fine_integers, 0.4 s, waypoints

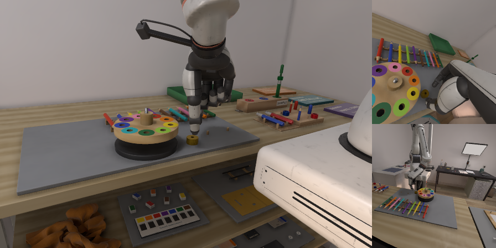R 417 133 68, 0 0 -100, 74 -67 0, 23, tips 21 36 177, 21 98 179, 9 62 105, -14 58 94, -31 55 84. Base. Camera -51 464 273, 79 -50 -35, -52 -85 4
41748,13320,6844,28685,12807,-45,2292,2129,3587,17693,2100,9826,17858,912,6191,10468,-1392,5750,9373,-3057,5548,8419,0,0,0

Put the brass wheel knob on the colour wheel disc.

42591,13828,2963,28681,12809,65,2300,2141,3661,17696,2080,9762,17847,895,6214,10505,-1395,5754,9345,-3031,5558,8394,-4,1,-2
